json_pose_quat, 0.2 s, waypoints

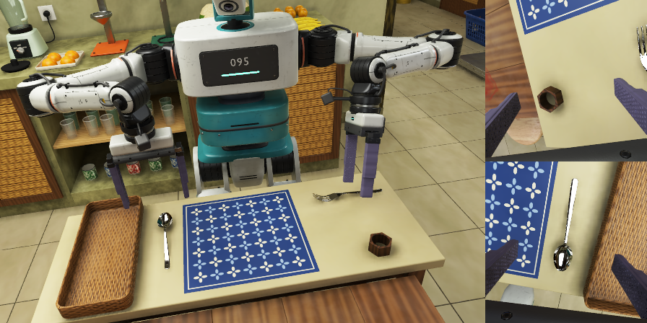R 406 -231 131, 0 0 -100, 12 -99 0, 128. L 429 238 122, 39 -14 -91, -92 2 -39, 128. Base. Camera 1141 -35 694, -83 2 -55, 7 99 -8
{"right": {"position": [0.406, -0.231, 0.131], "rotation": [0.001, 0.998, 0.061, 0.001], "gripper": 0.128}, "left": {"position": [0.429, 0.238, 0.122], "rotation": [0.091, -0.675, 0.707, -0.190], "gripper": 0.128}, "base": [0.000, 0.000, 0.000]}

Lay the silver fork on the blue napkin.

{"left": {"position": [0.390, 0.240, 0.121], "rotation": [0.050, -0.708, 0.695, -0.116]}}
